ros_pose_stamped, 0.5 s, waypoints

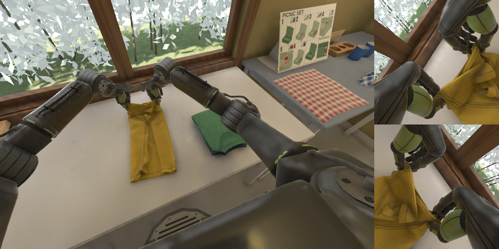R 642 -65 52, -3 -4 -100, 89 45 -5, 2, tips 16 33 123, 20 52 124, 5 47 125, -13 47 122, -28 49 109. L 652 62 55, -3 1 -100, -90 43 4, 1, tips 14 -31 123, 18 -48 125, 5 -47 125, -13 -47 122, -27 -49 109. Base. Head -20 52. Camera 95 -25 546, 58 -21 -79, -34 -94 0
right_pose: {position: {x: 0.6421, y: -0.0648, z: 0.0517}, orientation: {x: -0.523, y: -0.852, z: 0.024, w: 0.006}}
right_gripper: {position: 0.0020}
right_thumb: {thumb_x: 0.0163, thumb_y: 0.0329, thumb_z: 0.1228}
right_index: {index_x: 0.0204, index_y: 0.0523, index_z: 0.1241}
right_middle: {middle_x: 0.0051, middle_y: 0.0474, middle_z: 0.1255}
right_ring: {ring_x: -0.0128, ring_y: 0.0473, ring_z: 0.1218}
right_little: {little_x: -0.0276, little_y: 0.0488, little_z: 0.1094}
left_pose: {position: {x: 0.6518, y: 0.0617, z: 0.0548}, orientation: {x: 0.532, y: -0.847, z: -0.014, w: 0.011}}
left_gripper: {position: 0.0013}
left_thumb: {thumb_x: 0.0142, thumb_y: -0.0308, thumb_z: 0.1234}
left_index: {index_x: 0.0179, index_y: -0.0476, index_z: 0.1245}
left_middle: {middle_x: 0.0047, middle_y: -0.0466, middle_z: 0.1255}
left_ring: {ring_x: -0.0127, ring_y: -0.0467, ring_z: 0.1218}
left_little: {little_x: -0.0275, little_y: -0.0487, little_z: 0.1090}
base: {forward: 0.0000, left: 0.0000, turn_left: 0.000}
head: {pan: -0.348, tilt: 0.909}

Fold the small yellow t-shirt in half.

right_pose: {position: {x: 0.6146, y: -0.0636, z: 0.0786}, orientation: {x: -0.524, y: -0.852, z: 0.022, w: -0.003}}
right_gripper: {position: 0.0000}
right_thumb: {thumb_x: 0.0172, thumb_y: 0.0478, thumb_z: 0.1178}
right_index: {index_x: 0.0199, index_y: 0.0448, index_z: 0.1208}
right_middle: {middle_x: 0.0051, middle_y: 0.0416, middle_z: 0.1224}
right_ring: {ring_x: -0.0127, ring_y: 0.0484, ring_z: 0.1218}
right_little: {little_x: -0.0278, little_y: 0.0484, little_z: 0.1093}
left_pose: {position: {x: 0.6234, y: 0.0644, z: 0.0817}, orientation: {x: 0.528, y: -0.849, z: -0.010, w: 0.003}}
left_gripper: {position: 0.0000}
left_thumb: {thumb_x: 0.0168, thumb_y: -0.0490, thumb_z: 0.1175}
left_index: {index_x: 0.0197, index_y: -0.0356, index_z: 0.1194}
left_middle: {middle_x: 0.0041, middle_y: -0.0415, middle_z: 0.1224}
left_little: {little_x: -0.0270, little_y: -0.0486, little_z: 0.1088}
base: {forward: 0.0000, left: -0.0001, turn_left: 0.000}
head: {pan: -0.351, tilt: 0.909}
